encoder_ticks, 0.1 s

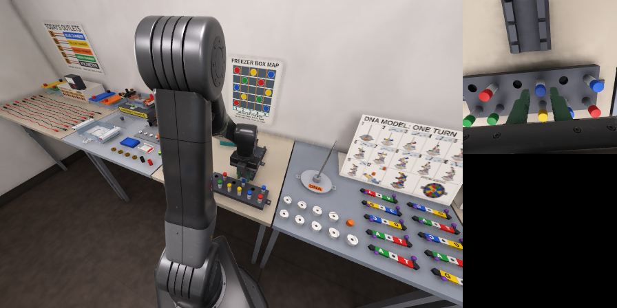R joints 39 27 106 0 48 11, 316 -290 878, 0 0 -100, -76 -65 0, 31. Torso joints 395. Base. Camera -94 -37 1443, 67 -32 -67, -43 -90 0
2490,2351,3251,2047,2589,2173,31,395,0,0,2048

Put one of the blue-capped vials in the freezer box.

2491,2369,3260,2047,2562,2172,31,395,0,0,2048
